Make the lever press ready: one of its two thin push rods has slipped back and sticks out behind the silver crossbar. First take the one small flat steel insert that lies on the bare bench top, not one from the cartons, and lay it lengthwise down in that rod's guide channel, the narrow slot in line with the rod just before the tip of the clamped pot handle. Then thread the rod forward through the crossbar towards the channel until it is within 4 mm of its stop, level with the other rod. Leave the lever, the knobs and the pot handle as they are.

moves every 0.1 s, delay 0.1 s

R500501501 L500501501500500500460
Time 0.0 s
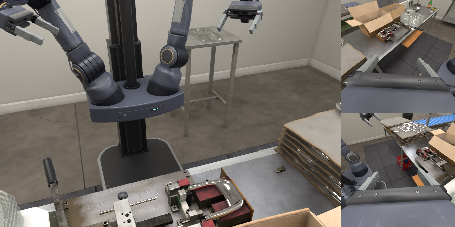C532 R408565460588548495497495400110e370547539 L555572500456551426417508555110e519542590

L501504495500498500460
L502510487500494500460
L504517476500489501500
L506523466500484501460
L507527460500482501472
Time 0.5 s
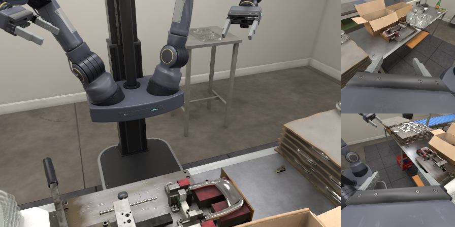C532 R408565460588548496497495400110e370547539 L556575494462551423412507547084e519542590

L508528460500481501500
L508528460499481501500
L508527460499481501500
L508528460500480501500
L508527462500481501500
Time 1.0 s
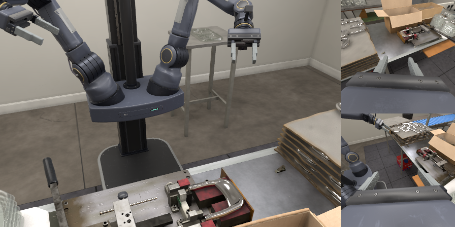C532 R408565460588548495497495400110e370547539 L561591470492550414401505512056e525543586

L507525466500483501500
L507522471500485501500
L506519474499486500500
L505517476499488500500
L503515479499490501500
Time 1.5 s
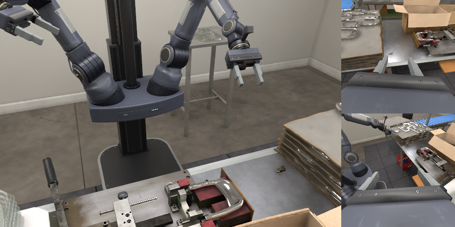C532 R408565459588548495497495400110e370547539 L565603453516551415401503483056e535545574

L503513483500491501500
L503513484500491501500
L505515480500490500500
L508522472500486500500
L510528466499483500500
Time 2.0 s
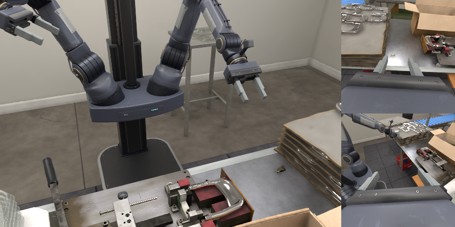C532 R408565460588548495497495400110e370547539 L566610443528551419405502468056e527543556

L512532464499483500500
L516536466500485501500
L519539468500487501500
L520541471500488501500
L521544473500490501500
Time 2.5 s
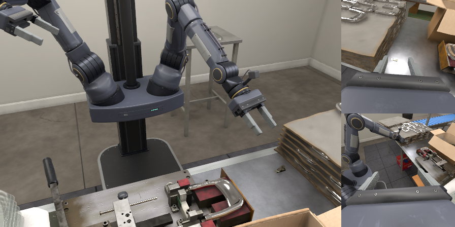C532 R408565459588548495497495400110e370547539 L574629423550551430419501442056e507555520

L521542477500492501500
L520536482500494501500
L515528487500496500500
L512520492e498525484
L507513496500499500500e498517490
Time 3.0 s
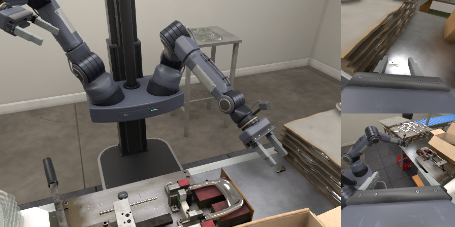C532 R408565459588548495497496400110e370547539 L583647411558551437426501433056e503578500

L504507498499499501500
L502504499
L501502501
hold
hold
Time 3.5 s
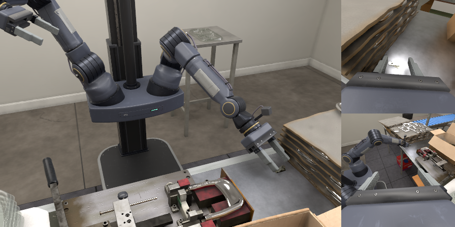C532 R408565459588548496497496400110e370547539 L584649410558551437427500432056e503583497

hold
hold
L501501503
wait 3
L501502502500500500494
L501503503
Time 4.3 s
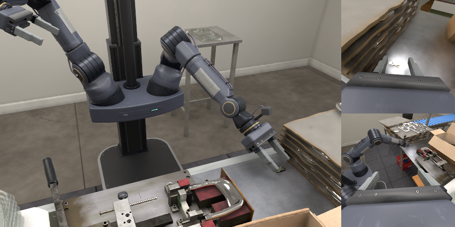C532 R408565459588548496497496400110e370547539 L585649410558551437427500432056e503582497

L502504504
L502505505500501500500
L502505505
L501505504
L501505504500501500500
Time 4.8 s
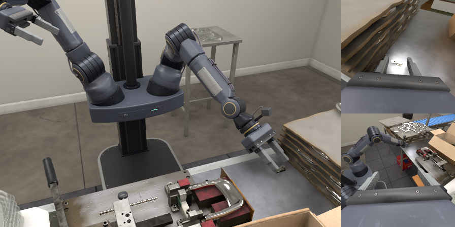C532 R408565459588548496497496400110e370547539 L585651412558551437426500432050e508580499

L501505505e513493506
L502504504e511495504
L502504502
L501505500
L502505500
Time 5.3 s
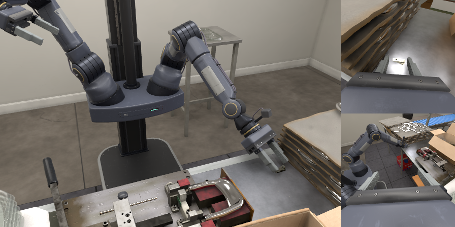C532 R408565459588548496497496400110e370547539 L586653413557551436426500433050e513578500

L502505500
L502505500
L501506500
L501506500
L500501501
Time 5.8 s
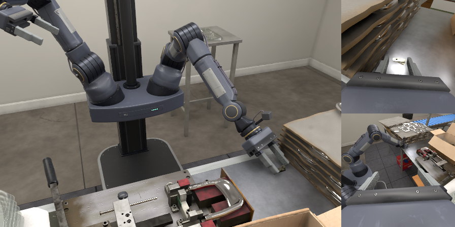C532 R408565460588548496497495400110e370547539 L586655412558551436426500433051e515579500

hold
hold
hold
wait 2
L500498501
L500495500500501500479
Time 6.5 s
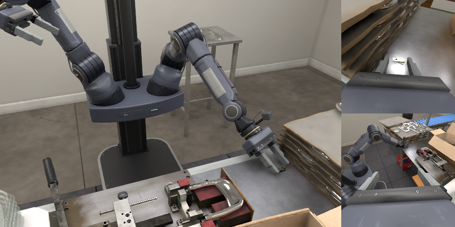C532 R408565459588548496497496400110e370547539 L586655412557552436426500433050e514579500

L499495500
L500498501
hold
L501501501
hold
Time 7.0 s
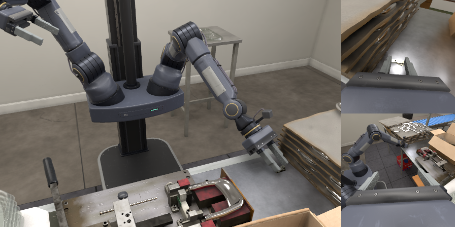C532 R408565459588548496497496400110e370547539 L586653412557552436425500434035e514578500

hold
L500501502500500500493
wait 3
L501499500
L502498497
L504499490
L505501485
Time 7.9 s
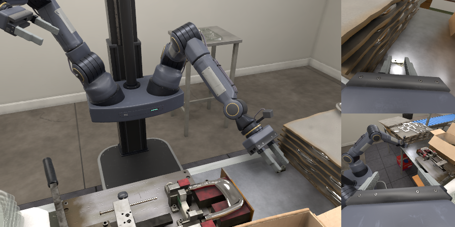C532 R408565459588548496497496400110e370547539 L586653411557552436425500434035e512579499

L503504487
L502506492
L501506498
L501504500500500500515
hold
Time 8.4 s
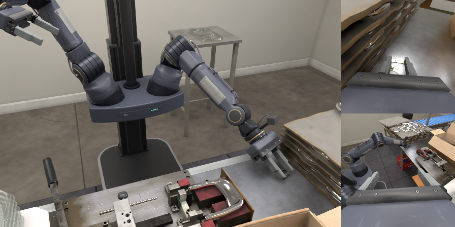C532 R408565459588548496497496400110e370547539 L588655405557552436425500434035e507589494

hold
hold
L501501502
hold
hold
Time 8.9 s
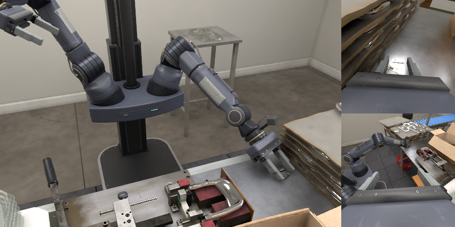C532 R408565459588548496497496400110e370547539 L588655405557552436425500434050e507590494

hold
L501500506500501500500
L501501511500502500500
L499504513500504501500
L495503510500507500500
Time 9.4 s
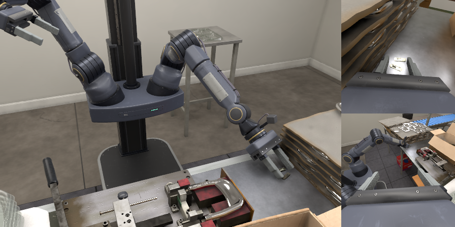C532 R408565459588548496497496400110e370547539 L588655407556552435424500435050e512585496

L490502506500510500500
L487501503500513500500
L487501500500514500500
L489500499500512501500
L492500499500508501500
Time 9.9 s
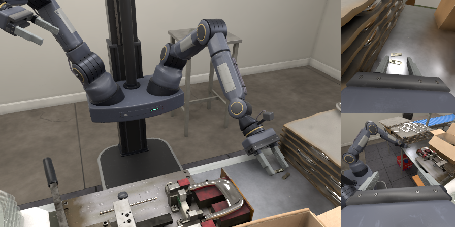C532 R408565459588548496497496400110e370547539 L583655409542551425413500452050e537576509

L495500500500505500500
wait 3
L500501501500500500479
hold
hold
L500500501
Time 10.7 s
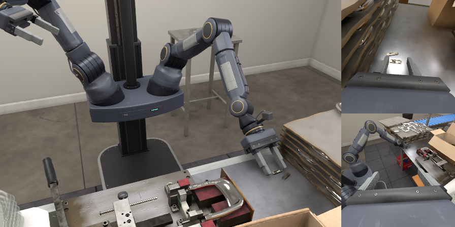C532 R408565459588548496497496400110e370547539 L581655409537551423410500457050e542576513

hold
hold
hold
L500501501500500500493
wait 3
Le503500502
Le508501505
